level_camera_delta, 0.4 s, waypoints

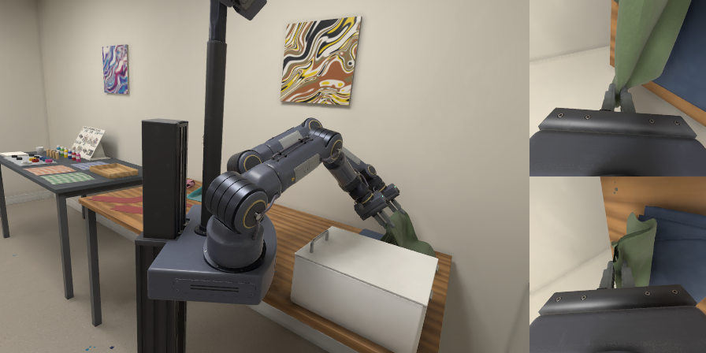R 502 390 1018, 72 67 -19, -57 72 40, 11. L 619 388 1183, 72 67 -19, -57 72 40, 9. Base. Camera 550, 2 23 97, 100 -8 0

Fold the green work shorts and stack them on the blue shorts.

R468534523496504501497 L468535523496504500498 B500500500
